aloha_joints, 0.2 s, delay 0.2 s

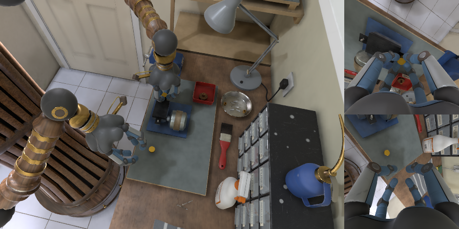R joints 5 23 -66 126 -3 -109 111, 502 167 199, 53 21 -82, 61 -76 20, 40, tips 0 -30 179, 29 0 179, 0 30 179, -29 0 179. L joints -82 -67 76 130 63 -95 39, 430 453 134, 0 0 -100, -100 -9 0, 18, tips 0 19 179, 19 -2 179, -1 -19 179, -18 0 179. Torso joints 492. Camera 722 25 876, -24 43 -87, 83 55 4
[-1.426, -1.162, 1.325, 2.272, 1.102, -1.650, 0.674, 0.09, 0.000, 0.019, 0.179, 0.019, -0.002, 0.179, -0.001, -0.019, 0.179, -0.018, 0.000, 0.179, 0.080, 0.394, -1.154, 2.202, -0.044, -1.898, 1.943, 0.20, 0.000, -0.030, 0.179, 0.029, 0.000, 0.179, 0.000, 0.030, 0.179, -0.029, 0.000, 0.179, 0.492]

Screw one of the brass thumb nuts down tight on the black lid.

[-1.433, -1.165, 1.325, 2.273, 1.105, -1.660, -0.091, 0.02, 0.000, -0.001, 0.167, -0.011, 0.003, 0.161, 0.000, 0.009, 0.160, 0.009, 0.000, 0.160, 0.080, 0.394, -1.155, 2.203, -0.044, -1.898, 1.944, 0.20, 0.000, -0.030, 0.179, 0.030, 0.000, 0.179, 0.000, 0.030, 0.179, -0.029, 0.000, 0.179, 0.492]
